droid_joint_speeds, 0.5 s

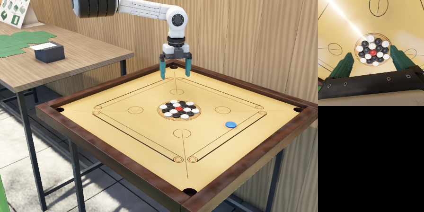R joints -67 81 104 103 -78 -79 79, 741 98 132, 0 0 -100, 89 -46 0, 94. Torso joints 432. Base. Camera -151 -767 626, 60 65 -46, 73 -68 0

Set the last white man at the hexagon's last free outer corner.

done
